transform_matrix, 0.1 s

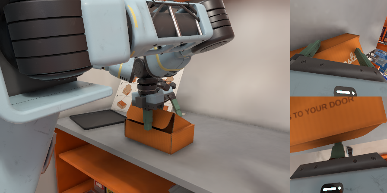R 469 3 94, 1 -2 -100, 8 -100 2, 0. L 636 32 85, 3 -51 -86, -28 -83 48, 110. Base. Camera -78 -561 361, 67 71 -20, 73 -69 -1
right matrix: 0.996 0.084 0.009 0.469 0.084 -0.996 -0.018 0.003 0.008 0.019 -1.000 0.094; gripper: 0.000
left matrix: 0.959 -0.282 0.031 0.636 -0.228 -0.832 -0.506 0.032 0.168 0.479 -0.862 0.085; gripper: 0.110
base: 0.000 0.000 0.000

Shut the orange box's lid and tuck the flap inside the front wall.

right matrix: 0.995 0.097 0.018 0.473 0.097 -0.995 -0.016 0.002 0.016 0.017 -1.000 0.099
left matrix: 0.963 -0.269 0.036 0.635 -0.202 -0.800 -0.565 0.031 0.181 0.537 -0.824 0.082
